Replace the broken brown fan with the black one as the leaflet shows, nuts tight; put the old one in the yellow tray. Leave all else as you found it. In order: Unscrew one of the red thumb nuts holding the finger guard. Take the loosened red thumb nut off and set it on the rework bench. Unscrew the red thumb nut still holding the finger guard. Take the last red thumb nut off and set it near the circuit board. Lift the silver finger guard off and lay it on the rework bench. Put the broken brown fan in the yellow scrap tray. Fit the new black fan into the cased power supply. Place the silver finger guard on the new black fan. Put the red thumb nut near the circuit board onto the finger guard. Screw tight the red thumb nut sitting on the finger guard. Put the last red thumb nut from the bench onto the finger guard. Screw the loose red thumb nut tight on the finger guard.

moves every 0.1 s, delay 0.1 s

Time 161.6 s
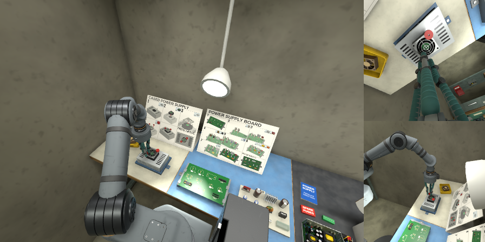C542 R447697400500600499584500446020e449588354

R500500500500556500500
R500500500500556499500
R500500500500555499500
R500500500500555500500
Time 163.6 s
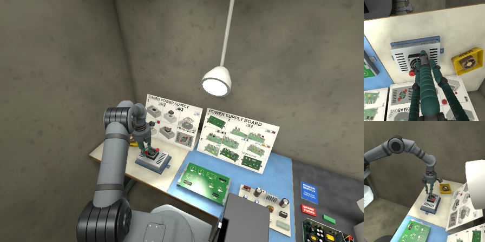C542 R447696400500600500407500464030e449591350

R500500500500445500500
R500500500500445500500
R500500500500445500500
R500500501500445500500
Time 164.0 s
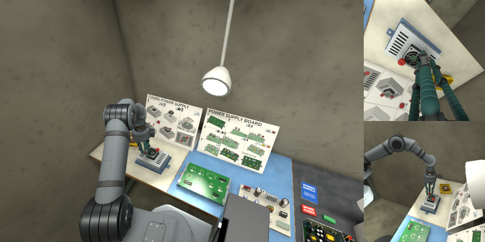C542 R447696400500600500454500411030e449589351

R500500500500445500500
R500500500500444500500
R500500500500444500500
R500500500499445500500
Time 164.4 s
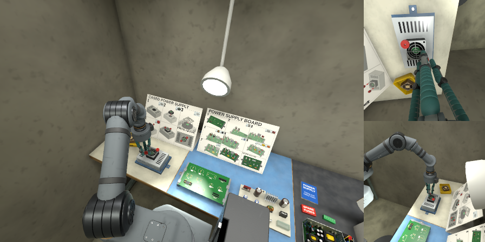C542 R447696400500600500544500410030e449587353

R500500500499445501500
R500500500500445501500e502497502
R500500500500445500500
R499500499500445500500
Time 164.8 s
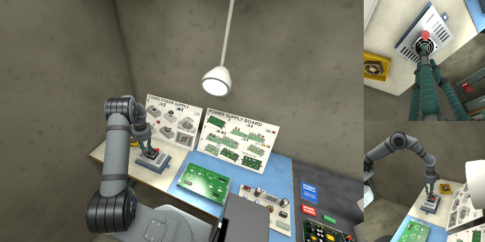C542 R447696400500600500596500471030e449585354

R500500500500445500500
R501500501500445500500
R501500500499445500500
R500500500499445500500
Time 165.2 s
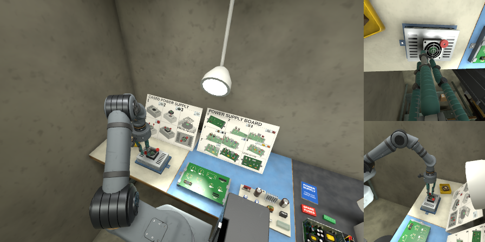C542 R447696400500600500586500551030e450583356

R500500500500445500500
R500500500500445501500e502497501
R500500500500444500500
R500500499500444500500
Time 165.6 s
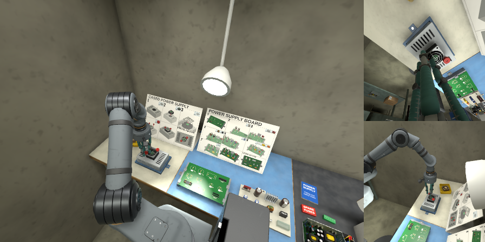C542 R447696400500600500520500598030e450581357

R500500500500445500500
R500500501500445500500
R500500500499445500500
R500500500500445500500
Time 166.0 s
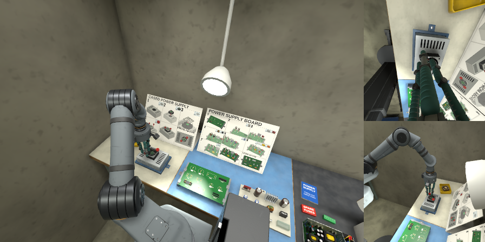C542 R447696400500600500441500581030e451580359

R500500500500449500500
R500500499500468500500
R500500500500488500500
hold
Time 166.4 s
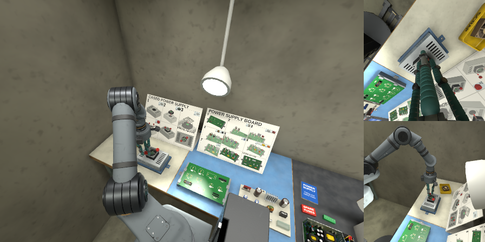C542 R447696400500600500410500543030e452578360

hold
R500500500500503500483
R500500500500508500500
R500500500500526500500
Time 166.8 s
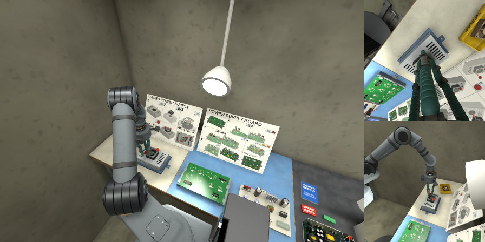C542 R447696400500600500412500548026e452579360

R500500500500544500500
R500500501500553500500e497507494
R500500501500555500500
R500500501500556500500
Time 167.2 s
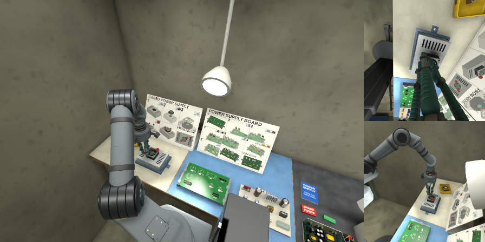C541 R447696400500600499466501594020e451581358

R501500501500556500490
R501499501500555500500
R500499501500555500500
R500499501500555499500
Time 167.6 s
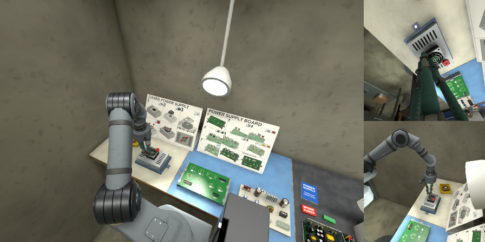C542 R447696400500600499538501593020e451582357

R500500501500555499500
R501500501500555500500
R501500500501555500500
R501499500501555500500
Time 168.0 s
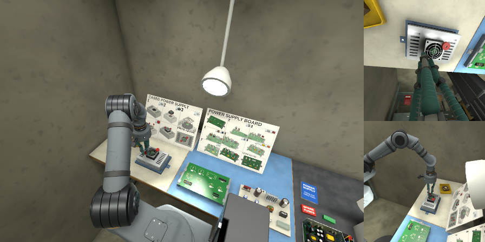C542 R447696400500600499597500526020e450584356

R500499500500555500500
R500499501500555500500
R501500501500556499500
R501499501500556499500
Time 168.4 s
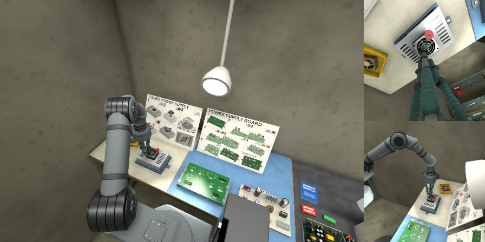C541 R447696400500600499584500446020e449586354

R501499500500555499500e498507493
R501499500500555499500
R501500500500555499500
R501499501500555499500
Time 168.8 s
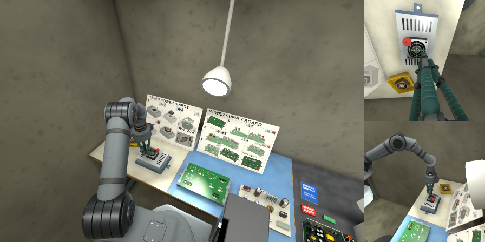C542 R447696400500600499527499404020e449588353

R501499501500555499500
R500500501500555499500
R500500500501555499500
R501500500501555499500
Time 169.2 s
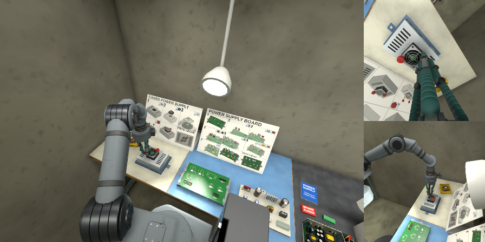C542 R447696400500600500439499421020e449590351

R501500501500555499500
R501500501500555500500
R501500501500551500500
R500500501500532500500
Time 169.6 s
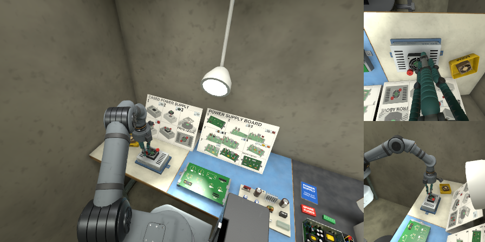C542 R447696400500600500401500489020e449592350

R500500501500512500500
hold
hold
R501500501500498500510
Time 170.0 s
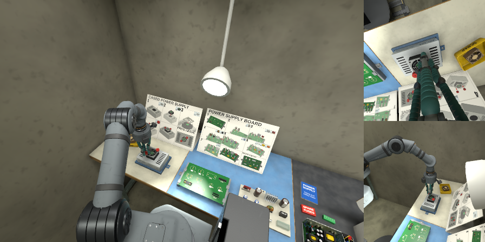C541 R447696400500600500400500500020e449592350

R501500501500492500500
R501500500500473500500
R499500499500455500500
R499500499500446500500
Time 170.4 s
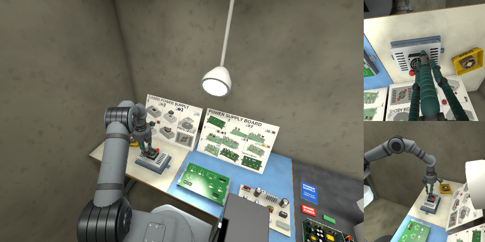C542 R447696400500600500407500463030e449591350

R499500500500444500500
R500500500500444500500
R500500500500445500500
R500500500500445500500
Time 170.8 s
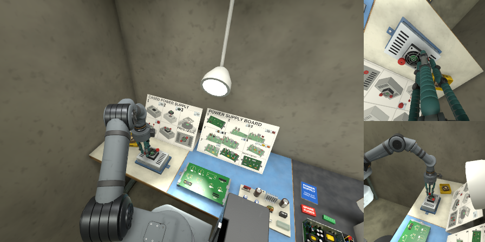C542 R447696400500600500455500410030e449589351

R500500500500445500500e500499501
R500500500500445500500
R500500500500444500500
R500500500499444500500
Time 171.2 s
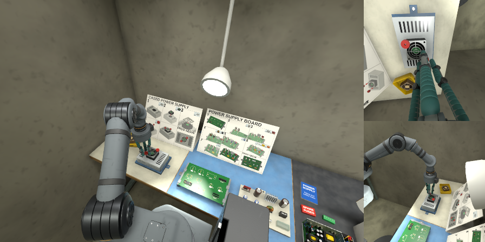C541 R447697400500600500536500407030e449588352

R500500500499445500500
R500500500500445501500
R500500499500444501500
R500499500500444500500
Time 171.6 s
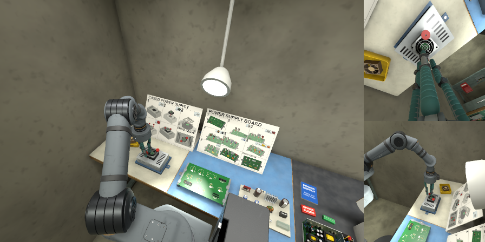C542 R447697400500600500596500474030e449586354

R500500500500445500500
R500500500500445500500
R500500500500445500500
R500500501500445500500
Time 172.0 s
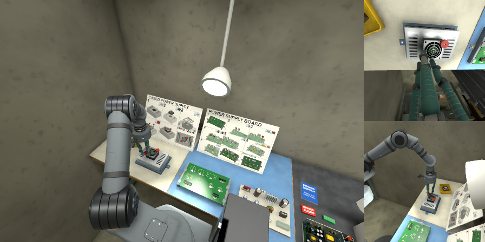C542 R447696400500600500585500553030e450583356

R500500500499445500500
R500500500499444500500e501499503
R500500500500444500500
R500500500500444500500
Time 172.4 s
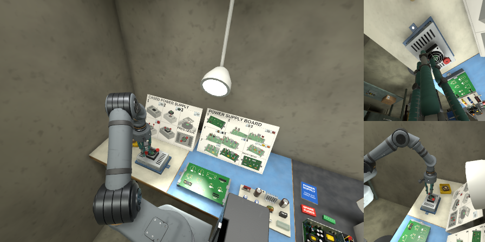C542 R447696400500600500517500598030e450582357

R500500500500445500500
R501500500500445500500
R500500500499448500500
R500500500500468500500
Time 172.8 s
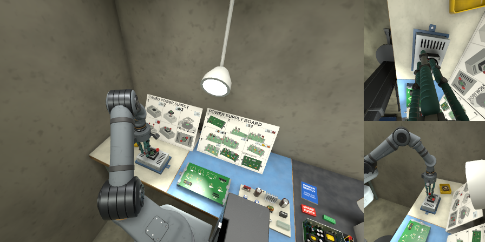C542 R447696400500600500441500580030e451580359

R500500500500489500500
hold
hold
R500500500500502500483
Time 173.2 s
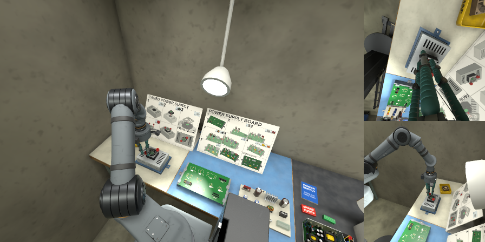C542 R447696400500600500433500574030e451580359

R500500500500507500500
R500500500500524500500
R500500500500542500500
R500500501500551500500
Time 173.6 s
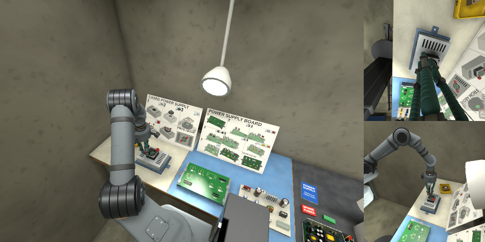C542 R447696400500600500453501588021e451580359

R500500501500552500500
R501500501500552500500
R501500501500552500490e499506495
R501500500500552500500
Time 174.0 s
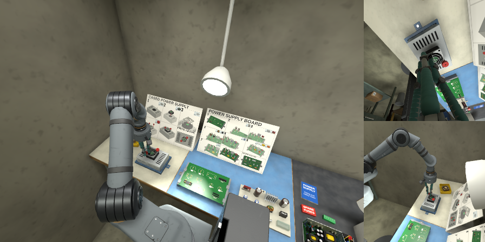C542 R447696400500600499529501596020e451581358

R500500500501551499500
R500500500500552499500
R501500501500552500500
R501500501500552500500
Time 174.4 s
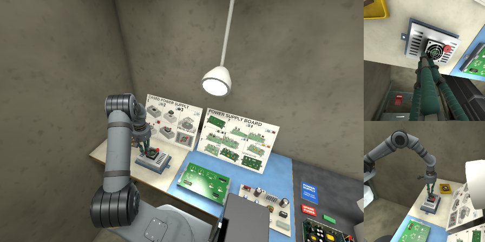C542 R447696400500600499592500539020e450584356

R501500500500552500500
R500500500500552500500
R500500501501552499500
R500500501500552499500
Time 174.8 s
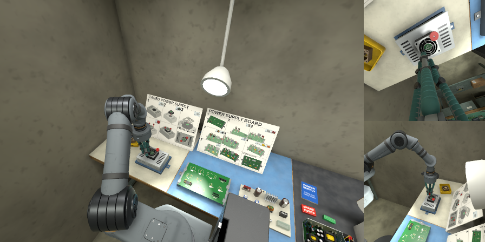C542 R447696400500600499593500464020e449585355

R501500501500553500500
R501500501501553500500
R501500500501553499500
R500500500500554499500e498506495
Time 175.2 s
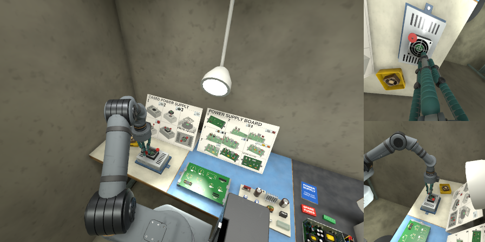C542 R447696400500600500542500409020e449587353

R500500500500554500500
R501500500500554500500
R501500500500554500500
R501500500500555499500
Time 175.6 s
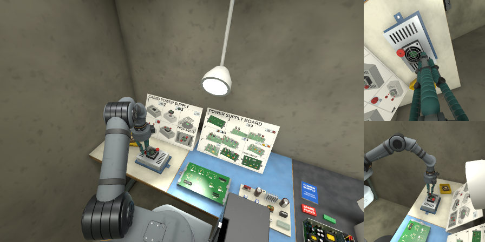C542 R447695400500600499477499403020e449588352

R500500500500555499500
R500500500500555500500
R501500500500550500500
R501500500500531500500
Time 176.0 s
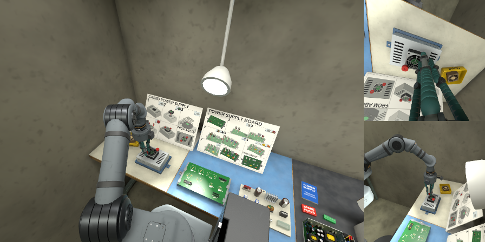C542 R447695400500600500411499454021e449590351

R501500500500514499500
hold
hold
R501500500500502500510
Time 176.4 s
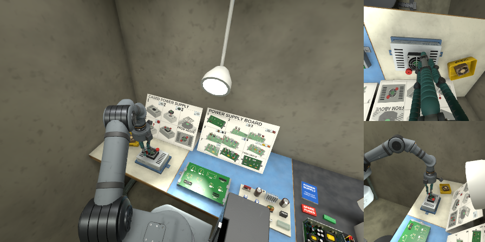C542 R447695400500600500407500464021e449590350

R501500500500501500509
hold
hold
hold
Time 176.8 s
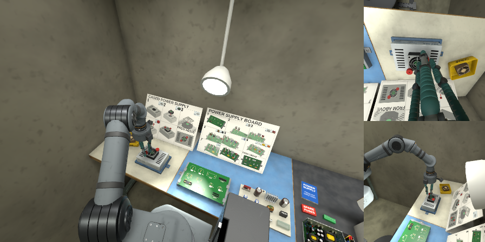C542 R447695400500600500406500465030e449590350

R499496500
R499491500501499500500
R499484501504495501500
R500478501508491501540
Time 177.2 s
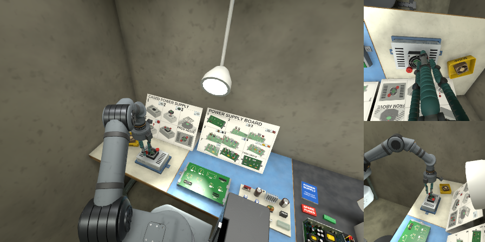C542 R447692400499600502408500462030e449587348

R500472501513486501540
R499470501516481502540
R499469502519478500540
R500469503521478499540e508483455
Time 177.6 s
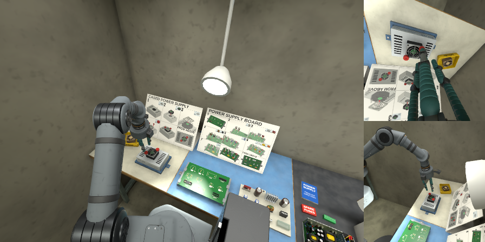C542 R447679401494597525421511440051e451576333

R499472502519480497540
R500476501517483496540
R500483502512488497540
R500490502507493498532
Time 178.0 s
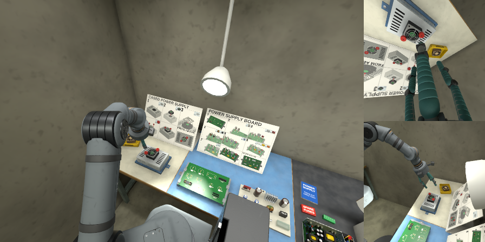C541 R446669402489588546439531427087e454573318

R500496501504497499500
R500499500
hold
R500500500499500500500
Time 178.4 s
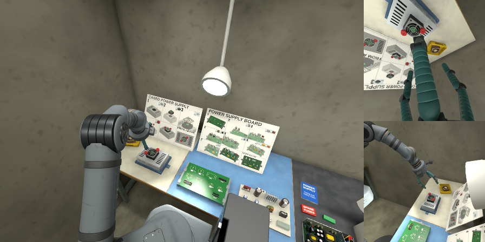C541 R446668402488586549441534427110e454572316

hold
hold
hold
hold
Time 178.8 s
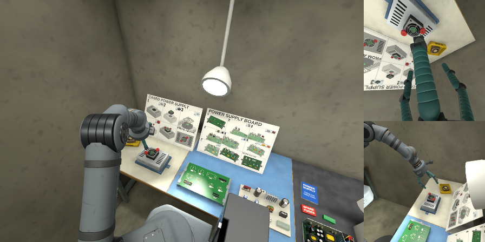C542 R446668402488587549441533426110e454572316

hold
hold
hold
hold
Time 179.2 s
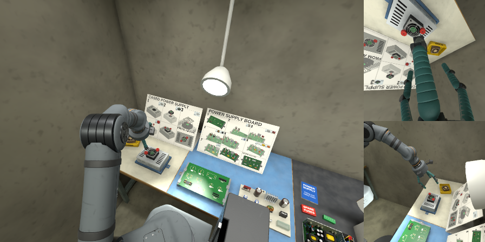C542 R446668402488587549441533426110e454572316

hold
hold
hold
hold
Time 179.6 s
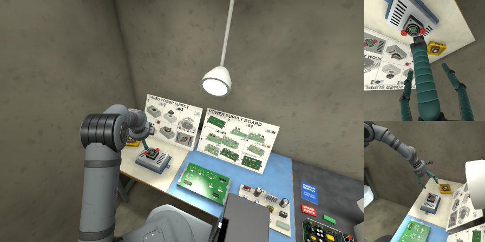C542 R446668402488587549441533426110e454572316

done
